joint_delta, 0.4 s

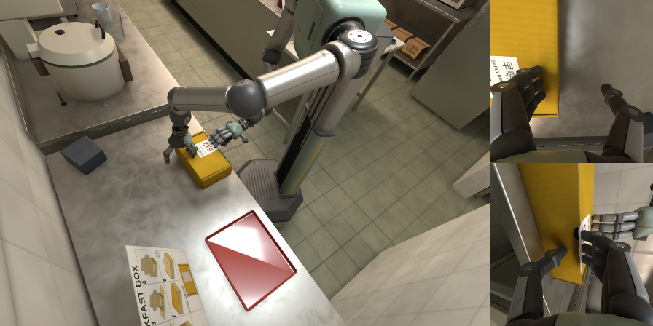R joints 9 14 -85 80 46 -12 26, 431 109 864, 82 47 -32, 29 15 95, 21, tips 0 -16 144, 23 22 148, 0 22 148, -23 23 148. L joints 79 24 -114 70 -59 -5 -12, 594 201 900, 8 5 -100, 87 49 9, 93, tips 0 58 145, 23 -52 147, 0 -52 147, -23 -51 147. Torso joints 911. Base. Camera 527 842 1780, -20 -55 -81, -98 13 15

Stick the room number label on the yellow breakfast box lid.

R502496503489490494505488t500507498i500492498m500492497r500492498 L493513506573493451548505t500499500i500495500m500494500r500496500 T499 B500500500
